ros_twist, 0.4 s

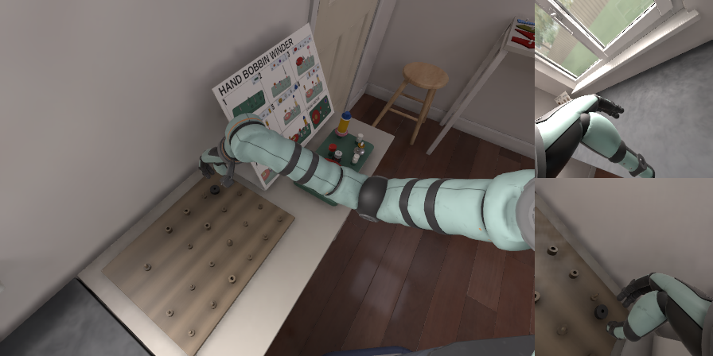R 481 -549 80, -2 0 -100, 80 -60 -1, 32, tips 12 17 104, 20 62 105, 5 61 105. L 538 158 318, 0 0 -100, -100 0 0, 81, tips 13 10 103, 18 -89 104, 3 -90 105. Base. Camera 402 -136 612, -7 -60 -79, -100 8 3

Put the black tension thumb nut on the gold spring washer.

right_twist: {linear: {x: 0.029, y: -0.007, z: -0.065}, angular: {x: 0.00, y: -0.01, z: 0.05}}
right_gripper: {position: 0.031}
right_thumb: {thumb_x: 0.000, thumb_y: 0.000, thumb_z: 0.000}
right_index: {index_x: 0.000, index_y: 0.000, index_z: 0.000}
right_middle: {middle_x: 0.000, middle_y: 0.000, middle_z: 0.000}
left_twist: {linear: {x: -0.001, y: 0.000, z: 0.000}, angular: {x: 0.00, y: 0.00, z: 0.00}}
left_gripper: {position: 0.081}
left_thumb: {thumb_x: 0.000, thumb_y: 0.000, thumb_z: 0.000}
left_index: {index_x: 0.000, index_y: 0.000, index_z: 0.000}
left_middle: {middle_x: 0.000, middle_y: 0.000, middle_z: 0.000}
cmd_vel: {linear: {x: 0.000, y: 0.000}, angular: {z: 0.000}}
